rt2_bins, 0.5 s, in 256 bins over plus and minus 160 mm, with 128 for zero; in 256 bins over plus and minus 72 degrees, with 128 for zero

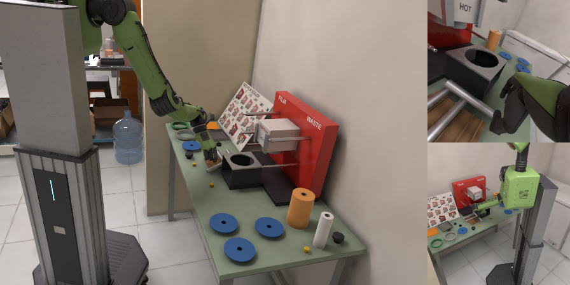R 253 -499 66, 10 -16 -98, -81 -58 1, 18, tips 17 24 107, 17 70 108, 6 44 74, -10 40 66. Base. Camera -979 -714 775, 88 15 -44, 21 -98 8

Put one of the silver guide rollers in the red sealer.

0 129 125 106 133 132 130 207 128 128 128 128 128 128 128 128 128 128 128 128 128 128 128
